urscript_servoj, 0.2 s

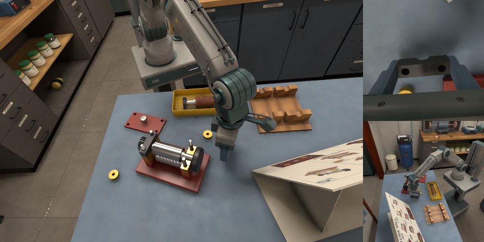R joints 2 46 12 73 -10 62 -39, 683 48 37, 1 -1 -100, 76 -65 1, 71. Torso joints 459. Camera 947 -120 548, -62 11 -77, 32 94 -12
servoj([0.0363, 0.7959, 0.2023, 1.2687, -0.1726, 1.0886, -0.6814])
rq_move(89)
set_torso([0.459])

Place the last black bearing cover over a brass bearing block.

servoj([0.0460, 0.7491, 0.2096, 1.2102, -0.1622, 1.1935, -0.6996])
rq_move(112)
